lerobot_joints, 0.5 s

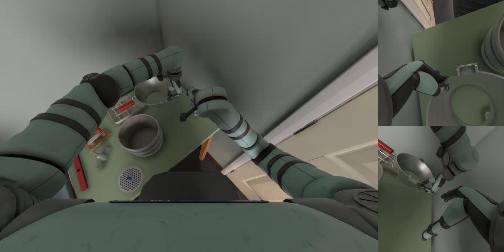R joints 36 12 -38 125 45 -123 81, 428 -12 234, 19 6 -98, 95 26 20, 81, tips 13 -10 103, 18 89 104, 3 90 105. L joints 78 20 -69 51 110 -104 -28, 556 100 148, 13 61 -78, 23 75 63, 0, tips 13 -34 104, 21 -41 105, 5 -42 105. Torso joints 309. Base. Camera 96 0 641, 49 0 -87, 0 -100 0
{"right_j1.pos": 35.8, "right_j2.pos": 12.4, "right_j3.pos": -38.0, "right_j4.pos": 124.8, "right_j5.pos": 45.2, "right_j6.pos": -123.3, "right_j7.pos": 81.5, "right_grip.pos": 100, "right_thumb_x.pos": 12.7, "right_thumb_y.pos": -10.4, "right_thumb_z.pos": 103.3, "right_index_x.pos": 17.8, "right_index_y.pos": 89.0, "right_index_z.pos": 104.3, "right_middle_x.pos": 3.4, "right_middle_y.pos": 89.6, "right_middle_z.pos": 105.3, "left_j1.pos": 78.0, "left_j2.pos": 20.1, "left_j3.pos": -68.9, "left_j4.pos": 50.8, "left_j5.pos": 109.5, "left_j6.pos": -103.9, "left_j7.pos": -27.8, "left_grip.pos": 0, "left_thumb_x.pos": 13.3, "left_thumb_y.pos": -33.5, "left_thumb_z.pos": 103.8, "left_index_x.pos": 20.5, "left_index_y.pos": -41.4, "left_index_z.pos": 105.3, "left_middle_x.pos": 5.1, "left_middle_y.pos": -42.1, "left_middle_z.pos": 104.6, "t1.pos": 308.8, "forward.pos": 0.0, "left.pos": 0.0, "turn_left.pos": 0.0}

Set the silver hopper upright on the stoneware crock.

{"right_j1.pos": 35.7, "right_j2.pos": 12.4, "right_j3.pos": -38.1, "right_j4.pos": 124.9, "right_j5.pos": 45.1, "right_j6.pos": -123.3, "right_j7.pos": 81.5, "right_grip.pos": 100, "right_thumb_x.pos": 12.6, "right_thumb_y.pos": -10.3, "right_thumb_z.pos": 103.3, "right_index_x.pos": 17.8, "right_index_y.pos": 89.0, "right_index_z.pos": 104.3, "right_middle_x.pos": 3.4, "right_middle_y.pos": 89.6, "right_middle_z.pos": 105.3, "left_j1.pos": 83.4, "left_j2.pos": 29.0, "left_j3.pos": -69.1, "left_j4.pos": 63.8, "left_j5.pos": 124.8, "left_j6.pos": -114.3, "left_j7.pos": -10.2, "left_grip.pos": 0, "left_thumb_x.pos": 22.8, "left_thumb_y.pos": -78.8, "left_thumb_z.pos": 63.7, "left_index_x.pos": 9.5, "left_index_y.pos": -14.4, "left_index_z.pos": 86.4, "left_middle_x.pos": 2.3, "left_middle_y.pos": -18.0, "left_middle_z.pos": 85.7, "t1.pos": 309.4, "forward.pos": 0.0, "left.pos": 0.0, "turn_left.pos": 0.0}
